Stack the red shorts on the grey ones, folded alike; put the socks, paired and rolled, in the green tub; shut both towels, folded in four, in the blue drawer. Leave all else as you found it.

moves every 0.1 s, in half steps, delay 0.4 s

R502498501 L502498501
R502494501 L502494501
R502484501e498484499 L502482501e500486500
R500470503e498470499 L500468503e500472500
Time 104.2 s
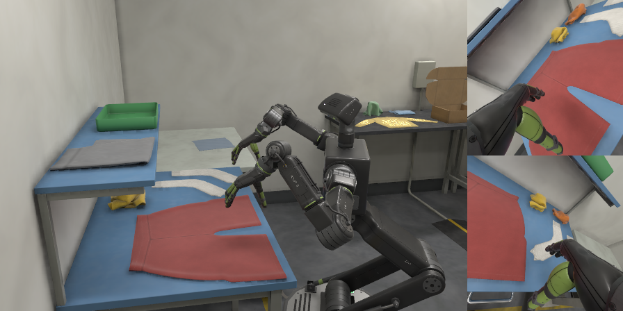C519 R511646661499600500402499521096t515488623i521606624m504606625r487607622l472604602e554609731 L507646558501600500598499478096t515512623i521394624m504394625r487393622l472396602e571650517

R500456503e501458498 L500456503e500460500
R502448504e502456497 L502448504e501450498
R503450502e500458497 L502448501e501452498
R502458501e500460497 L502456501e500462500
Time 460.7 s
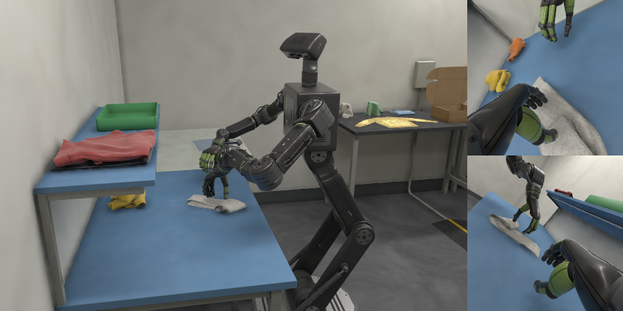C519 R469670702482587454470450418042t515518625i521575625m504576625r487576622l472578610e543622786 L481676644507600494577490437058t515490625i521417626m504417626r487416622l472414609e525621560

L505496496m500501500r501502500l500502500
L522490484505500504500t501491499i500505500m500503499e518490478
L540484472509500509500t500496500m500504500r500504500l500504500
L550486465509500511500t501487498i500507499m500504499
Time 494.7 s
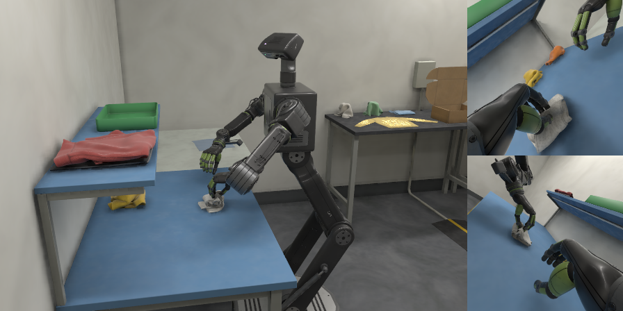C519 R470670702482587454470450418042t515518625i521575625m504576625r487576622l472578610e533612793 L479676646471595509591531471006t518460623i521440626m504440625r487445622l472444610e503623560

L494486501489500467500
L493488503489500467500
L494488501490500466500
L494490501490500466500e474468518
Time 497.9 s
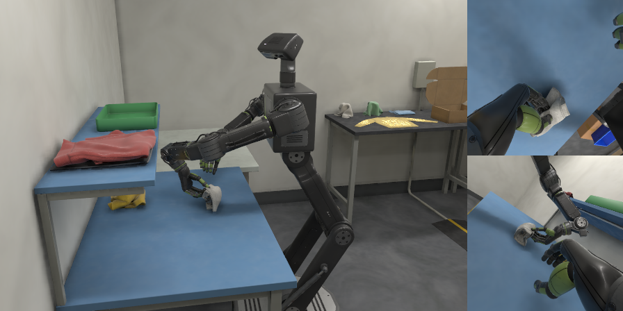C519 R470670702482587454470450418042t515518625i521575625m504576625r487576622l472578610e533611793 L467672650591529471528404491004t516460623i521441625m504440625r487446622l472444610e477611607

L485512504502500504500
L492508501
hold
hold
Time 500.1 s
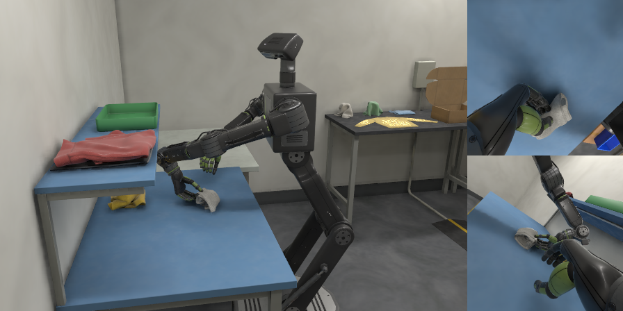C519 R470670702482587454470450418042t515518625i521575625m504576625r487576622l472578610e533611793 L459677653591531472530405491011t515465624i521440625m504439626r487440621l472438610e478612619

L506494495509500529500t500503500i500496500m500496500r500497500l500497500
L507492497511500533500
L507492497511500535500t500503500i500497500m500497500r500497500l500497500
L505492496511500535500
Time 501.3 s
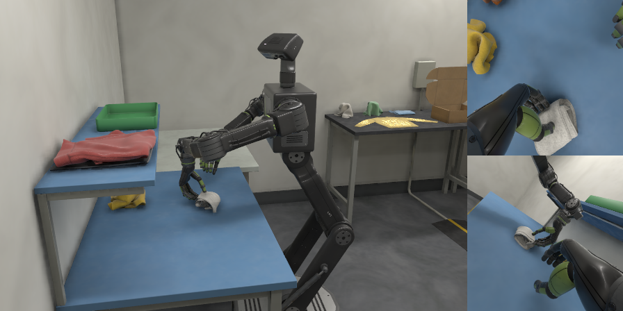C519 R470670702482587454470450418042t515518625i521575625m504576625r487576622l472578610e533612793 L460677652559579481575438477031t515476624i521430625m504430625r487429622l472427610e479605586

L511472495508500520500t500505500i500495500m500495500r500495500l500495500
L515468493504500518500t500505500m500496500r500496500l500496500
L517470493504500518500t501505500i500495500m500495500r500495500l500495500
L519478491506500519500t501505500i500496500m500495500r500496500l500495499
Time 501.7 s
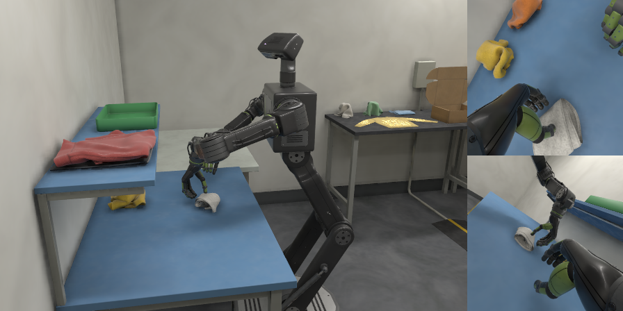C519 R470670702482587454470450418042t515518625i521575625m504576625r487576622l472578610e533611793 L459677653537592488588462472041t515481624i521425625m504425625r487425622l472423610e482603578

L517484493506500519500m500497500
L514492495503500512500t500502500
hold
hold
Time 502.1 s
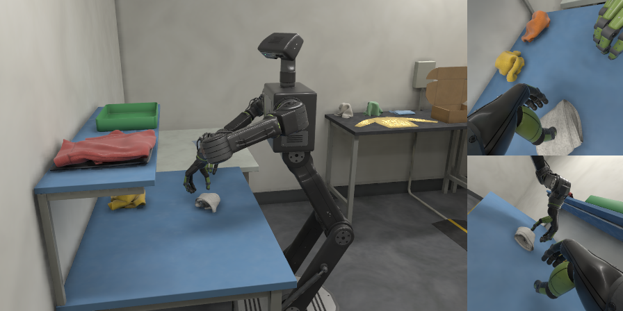C519 R470670702482587454470450418042t515518625i521575625m504576625r487576622l472578610e533611793 L461671652522597493593477471052t515487624i521420625m504420625r487419622l472417610e484602573

L501498498
Lt500503500i500496500m500496500r500496500l501499501
L506498495500500503500
L510498490502500504500t500505500i500495500m500495500r500495500l500496500
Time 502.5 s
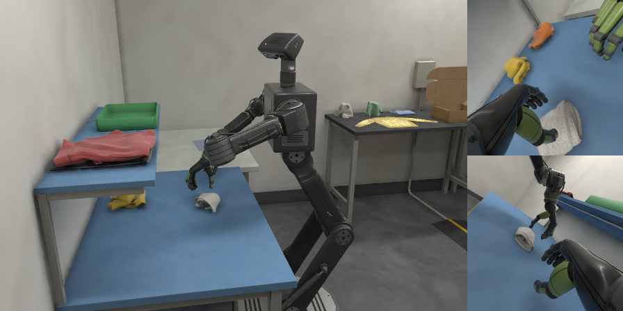C519 R470670702482587454470450418042t515518625i521575625m504576625r487576622l472578610e533611793 L463669651513599496595487470058t515490624i521417625m504417625r487417622l472414609e486603570

L511500488502500504500t500504500i499496500m500496500r500496500l500496499
L508502489502500504500t500505500i499495500m500495500r501495500l500495498
L507504490502500504500t500505500i500495500m500496500r501495500l500495498
L505504489502500504500t500505500i500495500m500495500r500495500l500495498
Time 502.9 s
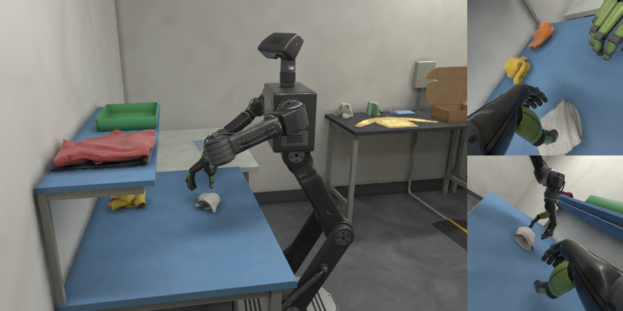C519 R470670702482587454470450418042t515518625i521575625m504576625r487576622l472578610e533611793 L463669651512599496595487470063t515492624i522414625m504414625r487414622l473412609e486603570

L507506490500500503500t500505500i500496500m500496500r500496500e505500494
L507506490499500504500t500505500i500495500m500495500r500495500l500496498e504500491
L507506493501500506500t500505500i500496500m500495500r500495500l500497499e505504494
L509508494502500504500t500505500i500495500m500494500r500495500l500496498
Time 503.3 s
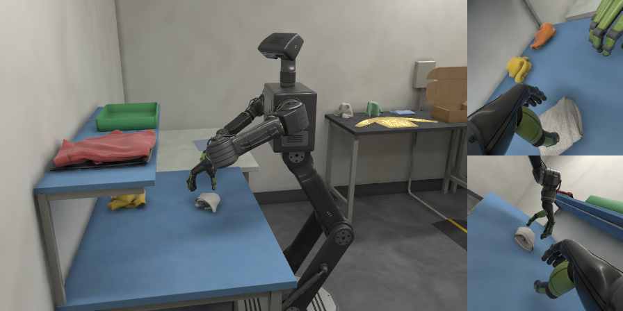C519 R470670702482587454470450418042t515518625i521575625m504576625r487576622l472578610e533611793 L465669649509600497595490470073t515497624i521409625m504409625r488408622l473407608e488604567

L511510495502500504500t500505500i500496500r500496500l499495498
L511512495501500506500t500505500i500495500m500495500r500495500l500495498
L508516496501500506500t500504499i500496499m500496500r500495500
L508518496503500507500t500503499i500497499m500495500r500495500l500497498
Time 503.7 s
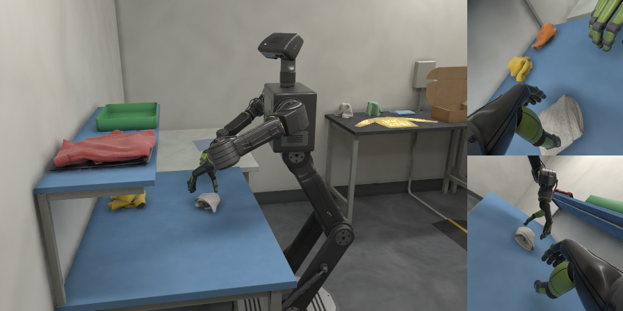C519 R470670702482587454470450418042t515518625i521575625m504576625r487576622l472578610e533612793 L466671647506600498595493470086t515503624i521403625m504403625r488402622l473403606e489605565

L508520496503500507500
L507524497503500507500
L504524498503500507500i500497499
L504522498503500507500l500500501
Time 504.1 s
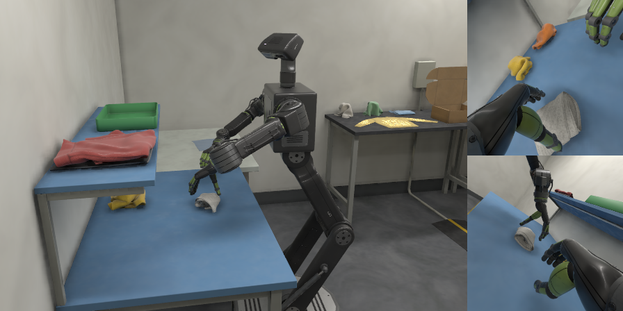C519 R470670702482587454470450418042t515518625i521575625m504576625r487576622l472578610e533612793 L467674647503600499595497470096t515510624i521397625m503397625r488396622l472398603e491608564

L502516497503500507500
L502512497t500498501i500501500m501503500r500503500l500502501
L503504500500500503500
L503500500t500495501i500504501m500505500r500504500l500502501
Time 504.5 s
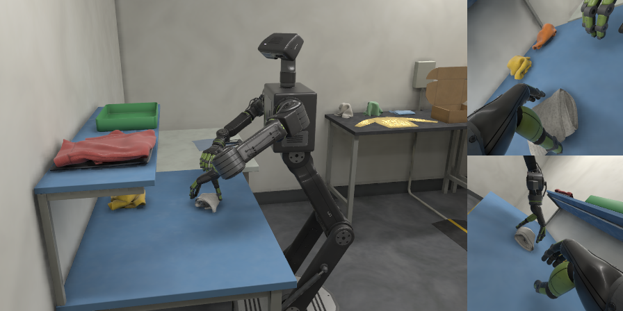C519 R470670702482587454470450418042t515518625i521575625m504576625r487576622l472578610e533612793 L468679647498600501595502470096t515511623i521397625m503394625r487393622l472396602e494612564

Lt500498501i500499500m500501500r500506500l500502501
Lt500492502i500501500m500503500r500507500l500502501
L501498498502500501500t500487503i500503501m500504501
Lt500486503i500505501
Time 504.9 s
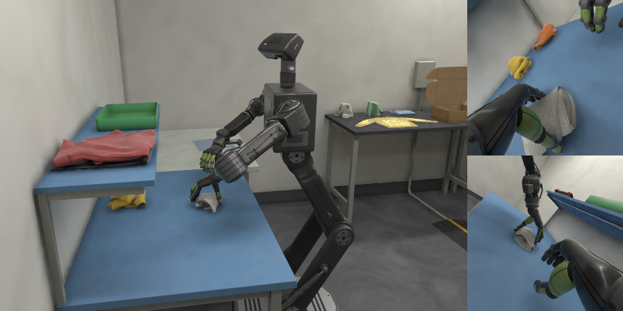C519 R470670702482587454470450418042t515518625i521575625m504576625r487576622l472578610e533612793 L468682646494600502595506470096t515511624i521399626m504396625r488396622l472400605e495615563

L504498498m500503500
L504498498500500503500t500495501i500502500
Lt500497500r500501500l499500500
Lt500497500i500502500m500501500r500502500
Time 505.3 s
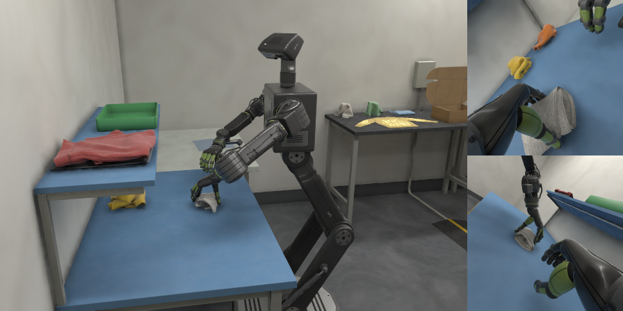C519 R470670702482587454470450418042t515518625i521575625m504576625r487576622l472578610e533612793 L468682647494600502595507470086t515503626i521404627m504399625r488403622l473404606e495615563

hold
L501498498500500503500m500502500l500499500
Lt500499500i500501499r500501500
Lr500501500
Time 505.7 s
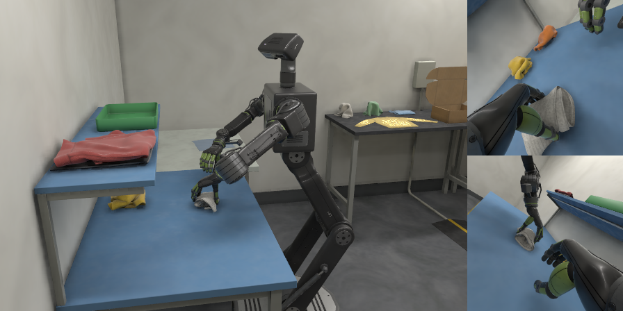C519 R470670702482587454470450418042t515518625i521575625m504576625r487576622l472578610e533612793 L468682646493600502595508470073t515493627i521407628m504403626r488403622l473404607e496615563

Lt500498499m500501500
L503498500500500503500i500501500m500502500r500502500l500501501
Lt500498499i500502500r500502500l500502501
L504500498500500503500t500498499i500503500m500503500r500503500l500503501
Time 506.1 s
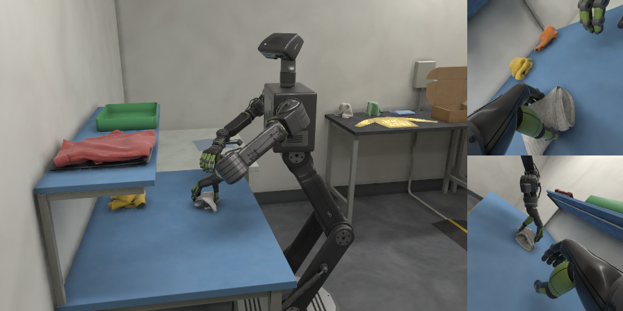C519 R470670702482587454470450418042t515518625i521575625m504576625r487576622l472578610e533612793 L468682646492600502595509470070t515491627i521409627m504404626r488405622l472405607e496616563

Lt500497500i500503500m500503500r500503500l500502501e500498500
L502498497502500504500t501496499i500503499m500504499r500504500l500502501
Lt501496499i500504499m500504499r500504500l500503501
L504500498500500503500t500496499i500504499r500504500l500504501
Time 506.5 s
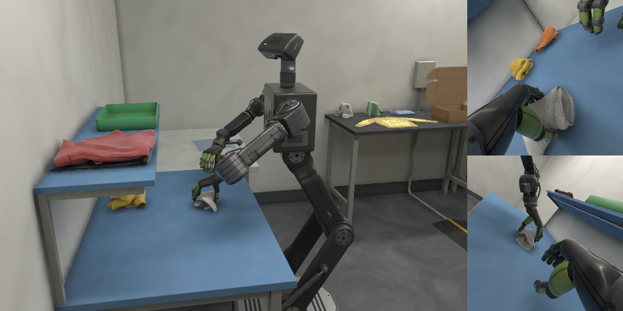C519 R470670702482587454470450418042t515518625i521575625m504576625r487576622l472578610e533612793 L468682647490600503595510470066t515489626i521410627m504406626r488407622l473406608e496616563

L503498500502500504500t500492498i500508499m500508500r500508500l500508501
L503498500502500504500t500491498i500509499m500509500r500510500l500509500
Lt500490498i500509499m500510500r500510500l500509500
Lt500491499i500509500m500509500r500509500l500508500
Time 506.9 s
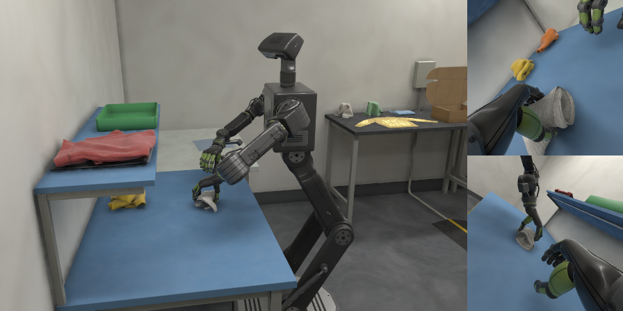C519 R470670702482587454470450418042t515518625i521575625m504576625r487576622l472578610e533612793 L468682646488599503595512470058t516485626i521415626m504410625r488411622l472409609e497616563

Lt500493499i500508500m500507500r500507500l500507500
Lt500493499i500507500m500507500r500507500l500506500
Lt500493499i500507499m500507500r500507500l500506500
Lt500493499i500506499r500506500l500506500
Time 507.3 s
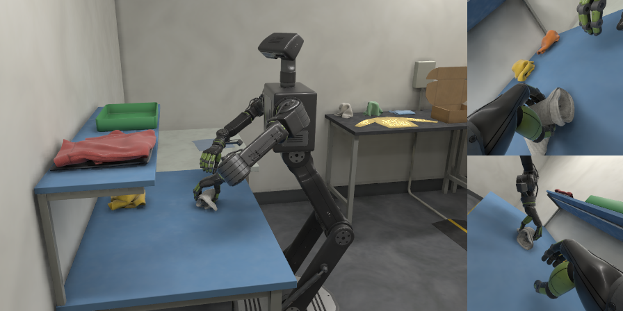C519 R470670702482587454470450418042t515518625i521575625m504576625r487576622l472578610e533612793 L469682647486599504594515470043t516478624i521422625m504418625r488420622l473418609e497617562

Lt500495499i500505499m500505499r500505500l500506500
L501488498t500499500m500503500r500505500l500505500
L501474498t500502501i500502500
L503458500t499503501r500503500l500502500e491478496
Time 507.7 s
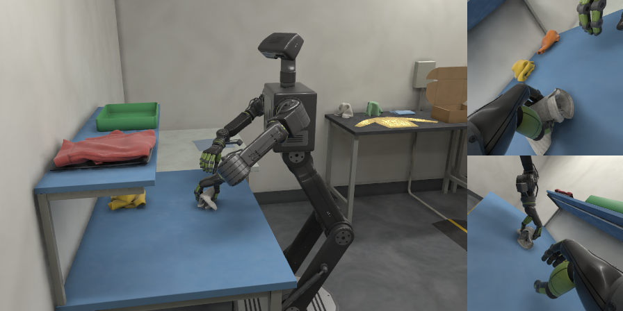C519 R470670702482587454470450418042t515518625i521575625m504576625r487576622l472578610e533612793 L469682646486599504594515470025t516470623i521432625m504428625r488430622l472428609e497617562

L503448500r500503500l500502500e488472496
L502460497t499501500m500501500l500502500e492478497
L502482497t499501500
hold
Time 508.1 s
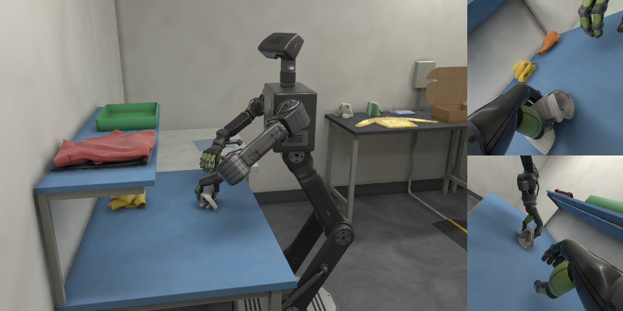C519 R470670702482587454470450418042t515518625i521575625m504576625r487576622l472578610e533612793 L468680646486599504594515470020t516469623i521434624m504432625r488436622l472434610e497616562

L503498500t500501500i500500501
hold
hold
Ll500501500
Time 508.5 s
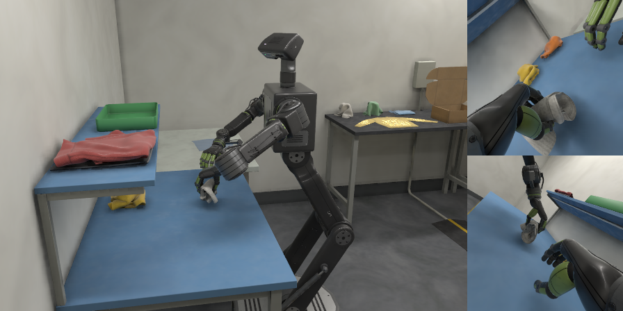C519 R470670702482587454470450418042t515518625i521575625m504576625r487576622l472578610e533612793 L469672646486599504594515470023t515472624i521435625m504433625r488438622l472436609e495612561

Lr500501500
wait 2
L489464509500500497500r500500499l500499500
L476428520499500494500t499501500i501498499m500498500r500496500l500495500
L471412523497500493500t499503500i501496499m500497500r500492500l500491500e462442522
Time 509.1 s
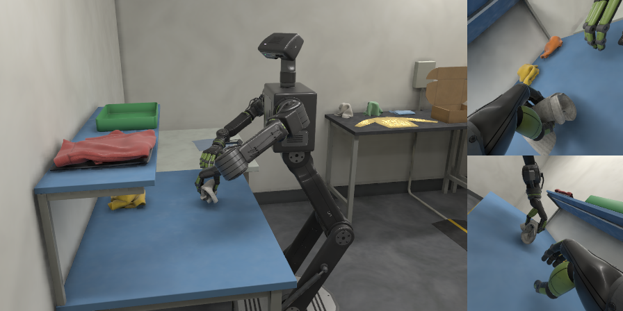C519 R470670702482587454470450418042t515518625i521575625m504576625r487576622l472578610e533612793 L469672646486599504594515470025t516473624i520434626m504433625r488438622l472437609e495612561

L474414523497500493500i500496500r500492500l500492500e464438523
L475414521497500493500
L477412518497500493500
L478412514497500493500t500499500i500501500
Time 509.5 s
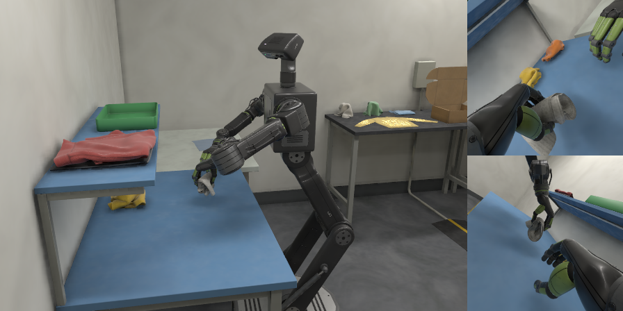C519 R470670702482587454470450418042t515518625i521575625m504576625r487576622l472578610e533612793 L465663649489599504595512470026t515474624i521433625m504433625r488437622l472435610e492608563

L479412512499500494500e485440514
L483412510e489442512
L486410509500500503500e493446510
L488408506502500504500e497448510
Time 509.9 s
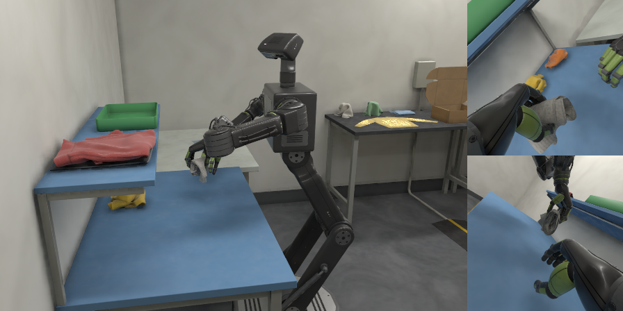C519 R470670702482587454470450418042t515518625i521575625m504576625r487576622l472578610e533612793 L459644654494600502595506470031t515477624i521430626m504430625r488430622l472428610e486595568

L490406507502500504500
L493404507501500506500
L493404507501500506500
L491406506502500504500
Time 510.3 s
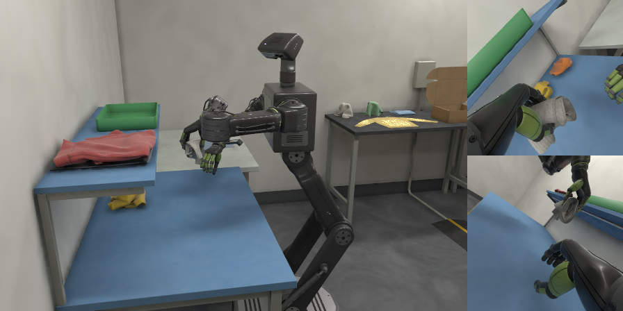C519 R470670702482587454470450418042t515518625i521575625m504576625r487576622l472578610e533611793 L455625656495600501595506470030t515476624i521431626m504430625r488430622l472428610e483582570

L490408503502500504500
L490410500501500506500e507452510
L488414499501500506500e509454509
L484418498503500507500e509462509
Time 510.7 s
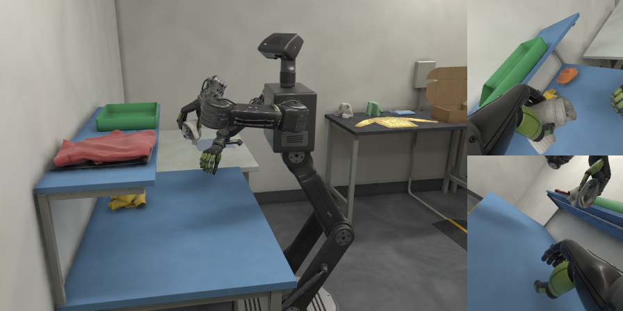C519 R470670702482587454470450418042t515518625i521575625m504576625r487576622l472578610e533612793 L452604658491600503595509470030t515476624i521431626m504430625r488430622l472428610e483571573

L478420496503500507500
L466418493504500508500
L451420489503500510500
L441430487503500512500
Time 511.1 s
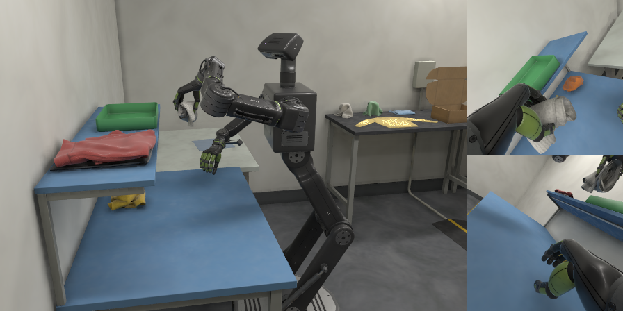C519 R470670702482587454470450418042t515518625i521575625m504576625r487576622l472578610e533611793 L449585659488599504595513470030t515476624i521431626m504430625r488430622l472428610e484561575

L433444486503500512500
L427466485503500510500
L425486485503500507500
L422498485e489510515
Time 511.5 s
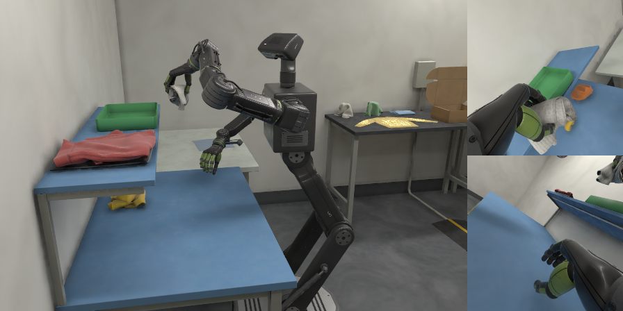C519 R470670702482587454470450418042t515518625i521575625m504576625r487576622l472578610e533612793 L439568658482598505594519471030t515476624i521431626m504430625r488430622l472428610e486555577

L417502485502500504500e489508519
L413502484503500507500
L416506484
L448504487
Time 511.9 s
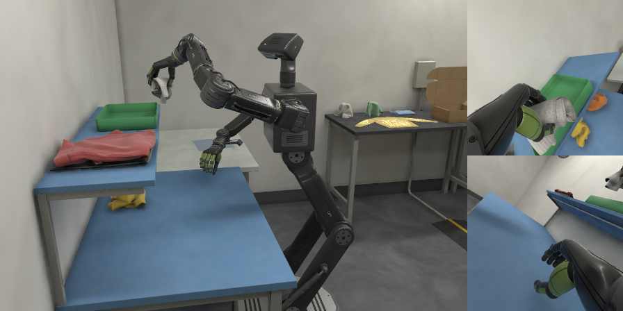C519 R470670702482587454470450418042t515518625i521575625m504576625r487576622l472578610e533612793 L425562656477597507592524471030t515476624i521431626m504430625r488430622l472428609e484555580

L485500494
hold
hold
hold
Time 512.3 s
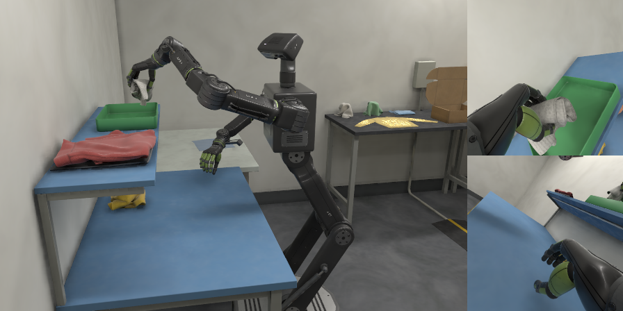C519 R469670702482587454470450418042t515518625i521575625m504576625r487576622l472578610e533611793 L404564652475596508592527471030t515476624i521431626m504430625r488430622l472428609e481558586

hold
hold
hold
hold
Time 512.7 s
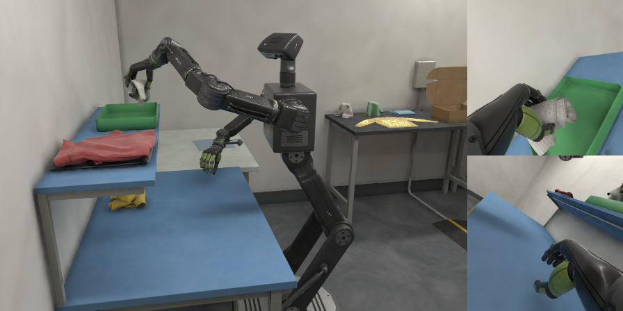C519 R470670702482587454470450418042t515518625i521575625m504576625r487576622l472578610e533611793 L403564652474596508592527471030t515476624i521431626m504430625r488430622l472428609e481558587

hold
hold
hold
hold
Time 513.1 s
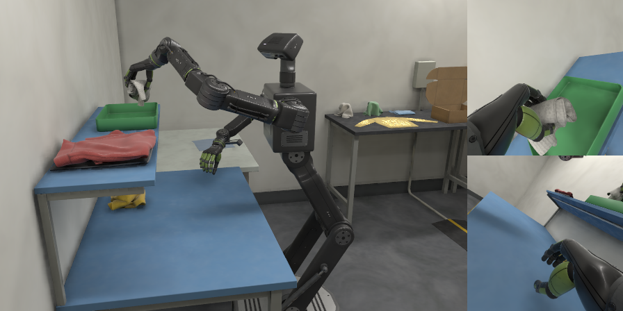C519 R470670702482587454470450418042t515518625i521575625m504576625r487576622l472578610e533611793 L403564652474596508592527471030t515476624i521431626m504430625r488430622l472428609e481558587

hold
L479502509
L454508519500500503500
L448516521
L453522518502500504500
L462524512
L470526508502500504500
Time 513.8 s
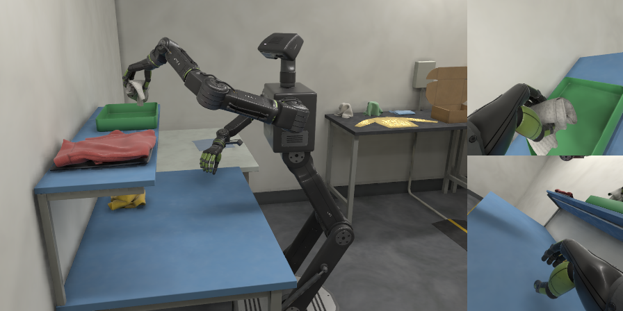C519 R470670702482587454470450418042t515518625i521575625m504576625r487576622l472578610e533611793 L400564654474596508592528471030t515476624i521431626m504430625r488430622l472428609e480558589

L478530506501500506500
L485534504
L489542502502500504500e494522495
L492548501503500507500e496524485
